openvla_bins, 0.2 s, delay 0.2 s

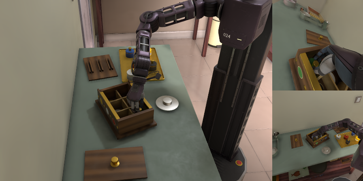R 15 82 1240, 13 83 55, -47 54 -70, 22, tips 12 22 104, 20 57 106, 5 57 105, -8 34 55, -18 33 50. Base. Camera 914, 1 -78 -62

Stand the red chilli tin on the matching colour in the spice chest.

128 106 131 128 132 131 72 128 128 128 128 128 128 128 128 128 128 128 128 128 128 128 128 128 128
